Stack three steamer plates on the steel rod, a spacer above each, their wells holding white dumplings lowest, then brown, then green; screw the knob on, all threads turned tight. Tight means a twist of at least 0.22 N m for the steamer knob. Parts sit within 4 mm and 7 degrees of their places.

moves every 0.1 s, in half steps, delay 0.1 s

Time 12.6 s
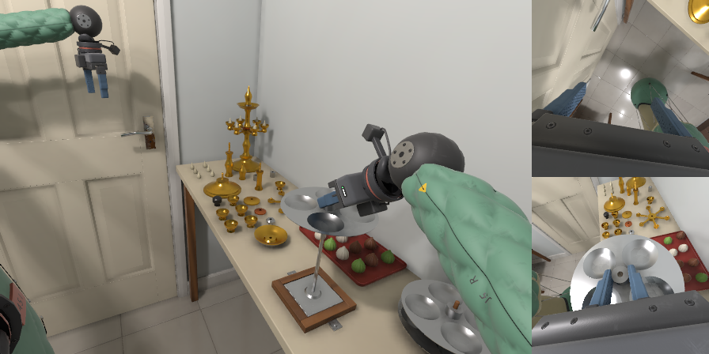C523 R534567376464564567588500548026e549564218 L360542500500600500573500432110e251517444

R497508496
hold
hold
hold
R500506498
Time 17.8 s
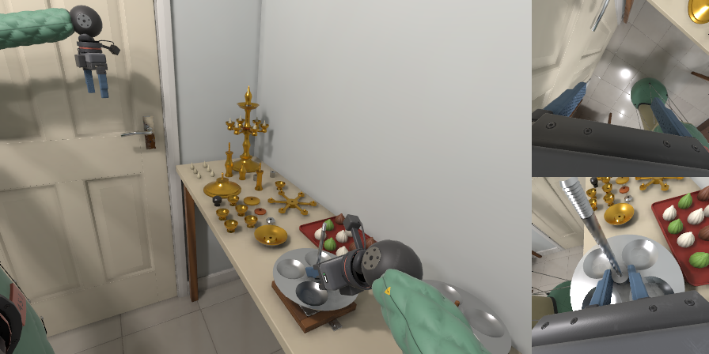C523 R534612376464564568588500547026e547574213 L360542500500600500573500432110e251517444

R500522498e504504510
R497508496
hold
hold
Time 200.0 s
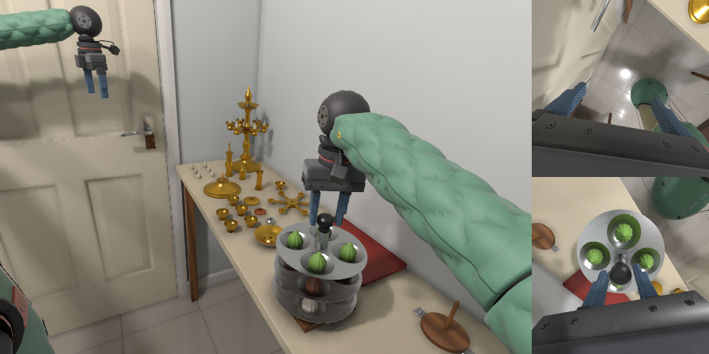C523 R535577375500600500400500496041e560550254 L360542500500600500573500432110e251517443

R500498498500500500460
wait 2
R502498498500510500500
R502498498500550500500e498490502
R502500498500590500500
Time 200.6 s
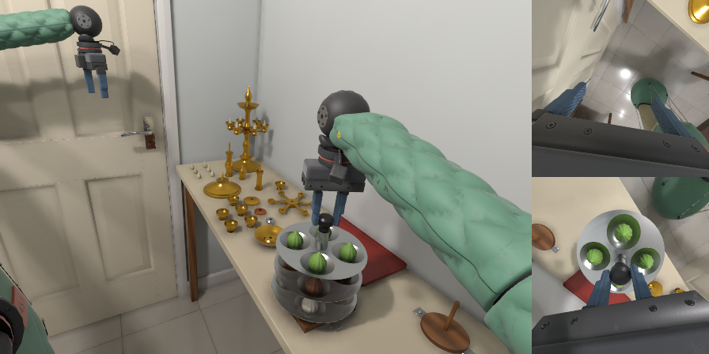C523 R534577375500600500400500502032e560549254 L360542500500600500573500432110e251517443

R502500498500610500500e496482501
R502500498502612500500
R502500498502612500500
R502500498500610500500e496484501
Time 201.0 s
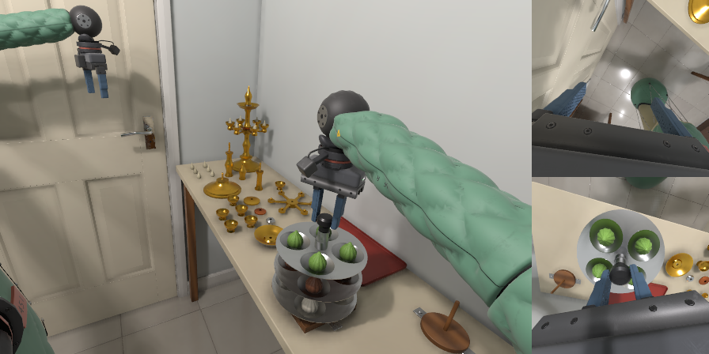C523 R534577375500600500431500572032e559546253 L360542500500600500573500432110e251517443

R502500498502614500500
R502500498502610500500
R502498498500612500500e496484501
R502498498500610500500
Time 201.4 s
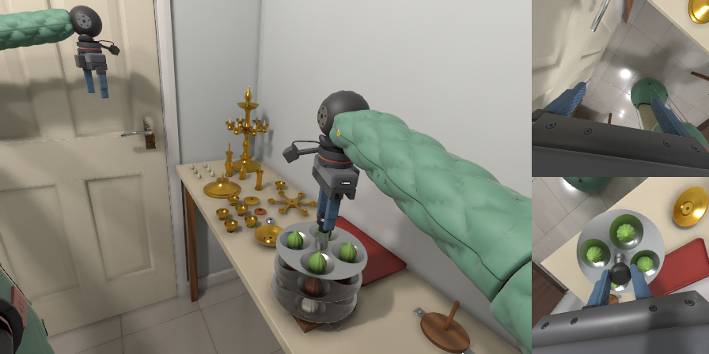C523 R534577375500600500506500600032e558543252 L360542500500600500573500432110e251517443

R502500498500610500500e496482501
R501500496500610500500
R501500496500610500500e494482501
R501500496500608500500
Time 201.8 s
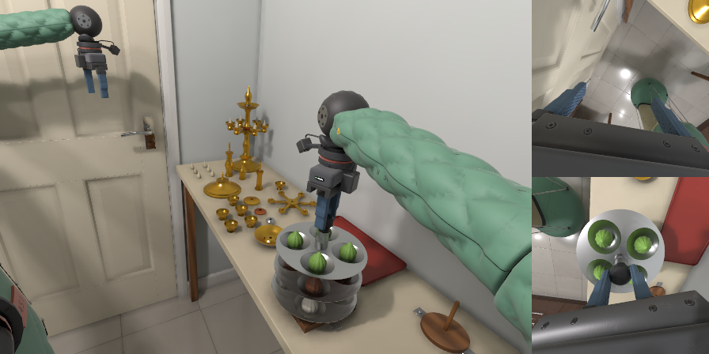C523 R534577375500600500577500564032e556539251 L360542500500600500573500432110e251517443

R501500496500610500500
R501500496500610500500e494480503
R501500496500612500500
R501500496500610500500e492478503
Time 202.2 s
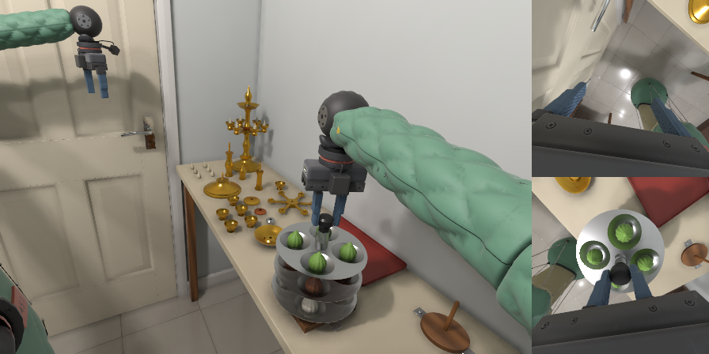C523 R535577375500600500599500487032e555535250 L360542500500600500573500432110e251517443

R501500496500610500500
R501500496500610500500
R501500496500610500500e493478505
R499500496500610500500
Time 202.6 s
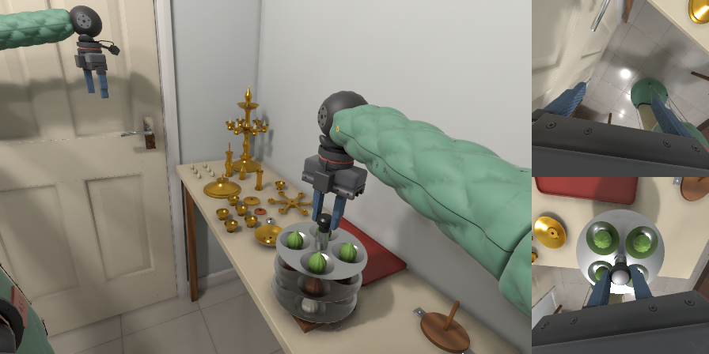C523 R535577375500600500559500419032e553531250 L360542500500600500573500432110e251517443

R499498496500612500500e491476506
R499498496500610500500
R499498496500608500500e491476506
R499500496500614500500
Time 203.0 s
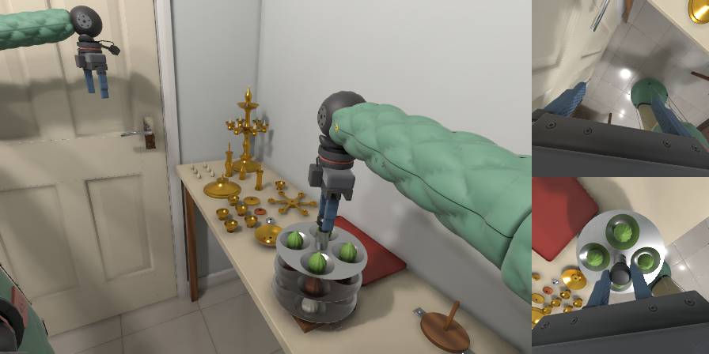C523 R535577375500600500481500402032e551527249 L360542500500600500573500432110e251517443

R500500498500616500500e489470506
R500500498500616500500
R500500498500610500500e489472506
R502498498500572500500
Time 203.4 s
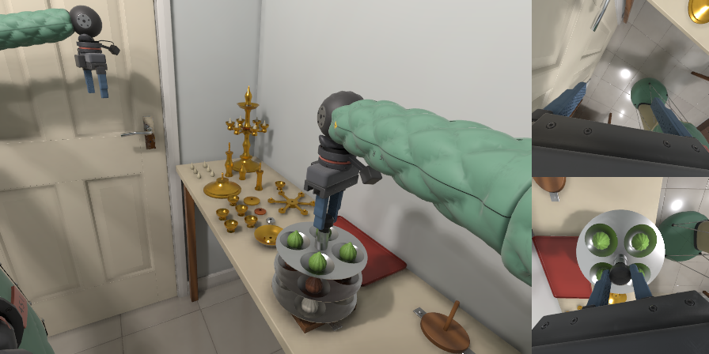C523 R535577375500600500413500450032e548521249 L360542500500600500573500432110e251517443

R502498498500528500500
hold
hold
R502498498500498500510
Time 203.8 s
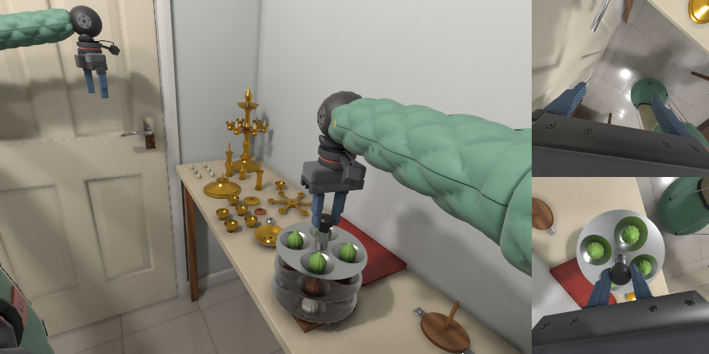C523 R535577375500600500404500471032e548520249 L360542500500600500573500432110e251517443

hold
hold
hold
R499498496500494500500
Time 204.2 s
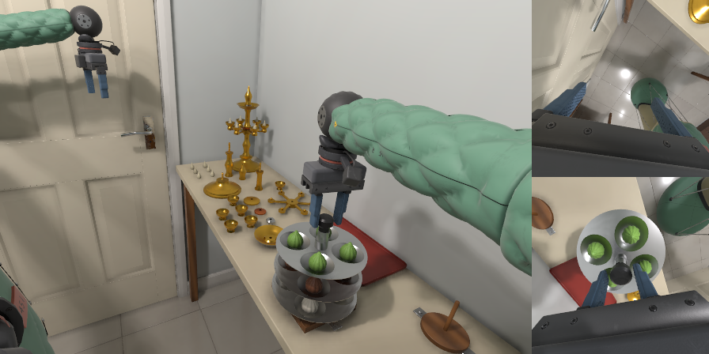C523 R535577375500600500405500470042e548520249 L360542500500600500573500432110e251517443

R499498496500460500500
R499498496500420500500e512518508
R499498496500400500500
R500498498500396500500e514522508
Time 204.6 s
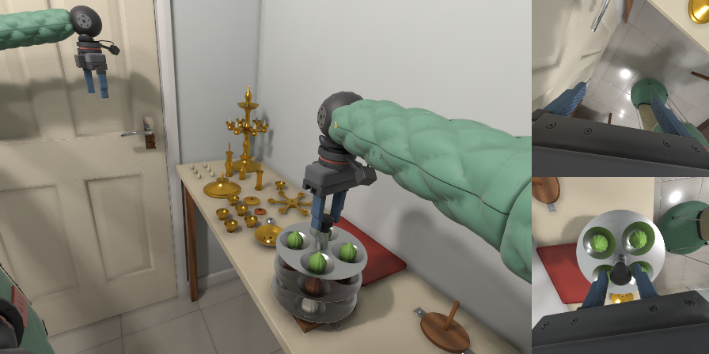C523 R535577375500600500430500429042e550523249 L360542500500600500573500432110e251517443

R500500498500394500500
R500498498500394500500e512520508
R499498496500394500500
R499498496500396500500e512520508
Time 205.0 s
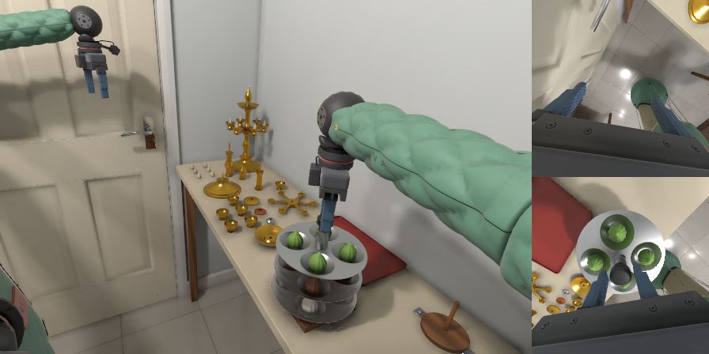C523 R535577375500600500500500400042e552528250 L360542500500600500573500432110e251517443

R499498496500394500500
R502498498500396500500e512522510
R502498498500396502500e510518508
R500498498500394500500
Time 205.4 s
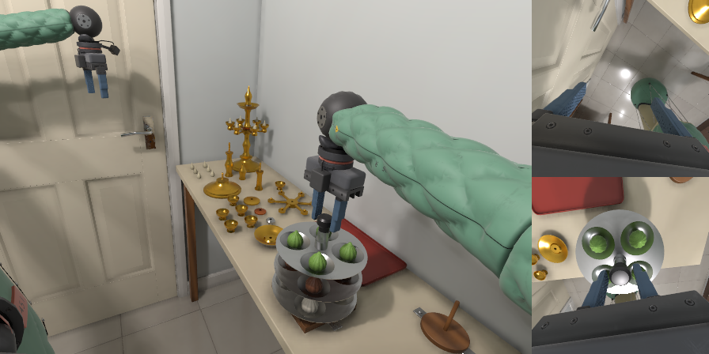C523 R535577375500600500571500430042e554533250 L360542500500600500573500432110e251517443

R499498496500394500500e510518508
R499500496500394500500
R500496498500394500500e508514509
R499498496500400500500
